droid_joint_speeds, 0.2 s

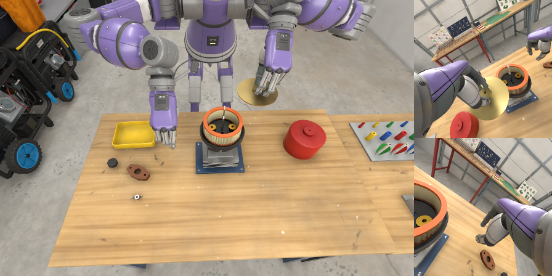R joints 126 43 -87 103 56 -74 63, 618 -138 181, 9 0 -100, 100 1 9, 13, tips 15 27 124, 15 66 126, 6 43 74, -10 40 66. L joints 127 45 -68 117 72 -93 72, 517 100 276, 0 -14 -99, -100 0 0, 21, tips 15 -26 124, 24 -62 126, 6 -62 124, -10 -44 56. Torso joints 340. Base. Camera 939 -57 631, -59 2 -81, 3 100 1

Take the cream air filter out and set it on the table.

[0.26, -0.27, 0.10, 0.41, 0.05, -0.52, 0.50, 0.87, 0.000, 0.000, 0.000, 0.000, 0.000, 0.000, 0.000, 0.000, 0.000, 0.000, 0.000, 0.000, -0.43, 0.45, -0.14, 0.48, -0.34, 0.34, 0.09, 0.93, 0.000, 0.000, 0.000, 0.000, 0.000, 0.000, 0.000, 0.000, 0.000, 0.000, 0.000, 0.000, -0.010, 0.000, 0.000, 0.00]
